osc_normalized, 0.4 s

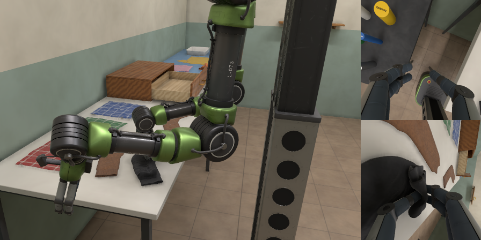R 399 -166 43, 13 -79 -60, 9 -60 80, 0, tips 0 -6 141, 12 9 145, -12 9 145. L 433 374 150, 20 6 -98, 26 -97 0, 34, tips 0 26 145, 12 -25 147, -12 -25 147. Base. Camera 21 938 642, 20 -91 -37, -97 -23 3

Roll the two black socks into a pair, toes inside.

[0.001, 0.011, -0.010, 0.323, 0.041, -0.001, 0.94, 0.000, -0.164, 0.089, 0.000, 0.132, 0.063, 0.000, 0.132, 0.064, 0.000, 0.000, 0.000, 0.000, 0.000, 0.000, 0.46, 0.000, 0.000, 0.000, 0.000, 0.000, 0.000, 0.000, 0.000, 0.000, 0.000, 0.000, 0.000]
